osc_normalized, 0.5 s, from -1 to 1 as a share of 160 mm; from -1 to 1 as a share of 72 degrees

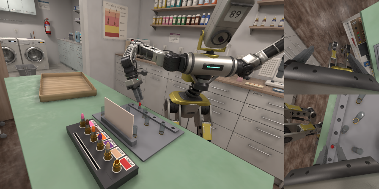R 153 -395 80, 18 38 -91, 91 -42 0, 27. L 337 222 305, 0 0 -100, 0 -100 0, 110. Base. Camera 884 -457 398, -92 9 -37, 6 99 9

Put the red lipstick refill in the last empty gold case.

[0.000, 0.000, -0.195, 0.000, 0.000, 0.000, 0.51, 0.000, 0.000, 0.000, 0.000, 0.000, 0.000, -1.00, 0.000, 0.000, 0.000]
